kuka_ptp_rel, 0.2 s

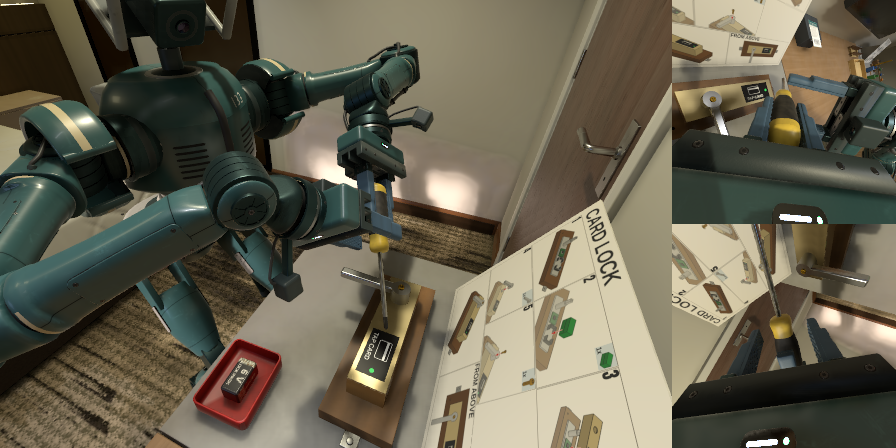R joints 82 44 -65 107 -86 56 128, 502 -40 233, 32 74 -59, -80 -12 -59, 58. L joints 107 38 -93 115 -107 44 84, 492 -13 246, 53 -63 -57, -31 -77 56, 29. Torso joints 265. Base. Camera 673 -367 524, -47 65 -59, 81 59 1

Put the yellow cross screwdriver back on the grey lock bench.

R: PTP_REL {A1 -0.30, A2 -1.01, A3 -0.57, A4 -0.51, A5 -1.00, A6 -0.59, A7 0.35}
L: GRIP(0.3)
